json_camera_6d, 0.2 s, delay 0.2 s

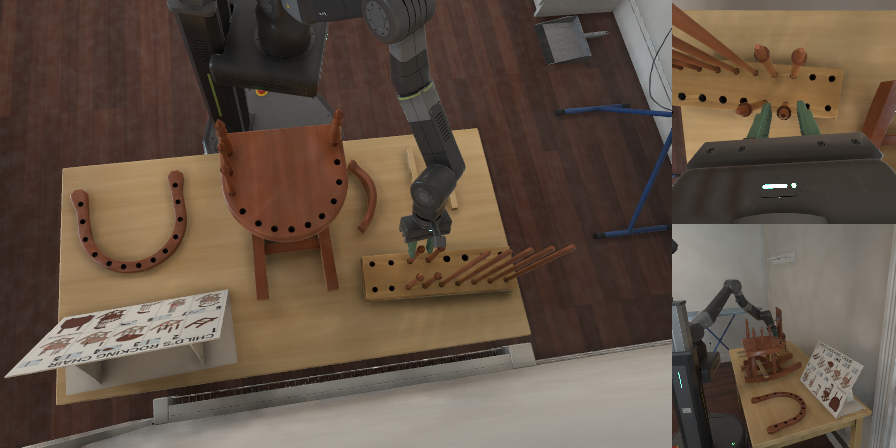R 211 64 1197, 2 63 77, -97 21 -14, 36. Base. Camera 1303, 7 -31 -95
{"arm": {"position": [0.211, 0.064, 1.197], "rotation": [0.255, 0.744, -0.618, -0.967, 0.211, -0.145], "gripper": 0.036}, "base": [0.000, 0.000, 0.000]}

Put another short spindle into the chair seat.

{"arm": {"position": [0.211, 0.064, 1.196], "rotation": [0.254, 0.743, -0.619, -0.967, 0.211, -0.144], "gripper": 0.000}, "base": [0.000, 0.000, 0.000]}
